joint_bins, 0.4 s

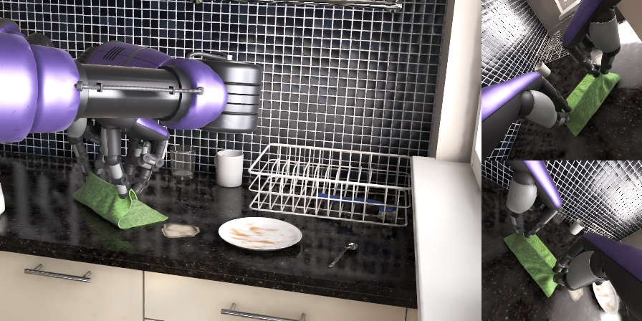R joints 86 -7 -94 95 -133 81 -98, 587 289 94, -2 -1 -100, 91 42 -2, 0, tips 27 67 218, 43 90 220, 11 92 219, -18 75 98, -39 73 89. L joints 77 88 -86 134 58 -54 43, 568 487 93, -3 1 -100, -97 23 3, 0, tips 26 -66 219, 43 -89 220, 10 -90 220, -18 -75 98, -39 -73 89. Torso joints 506. Camera -12 -1170 614, 52 81 -27, 85 -53 4

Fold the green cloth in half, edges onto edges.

112 131 126 124 99 123 125 0 128 128 128 128 128 128 128 128 128 128 128 128 128 128 128 118 124 120 118 100 151 140 1 128 128 128 128 128 128 128 128 128 128 128 128 128 128 128 128
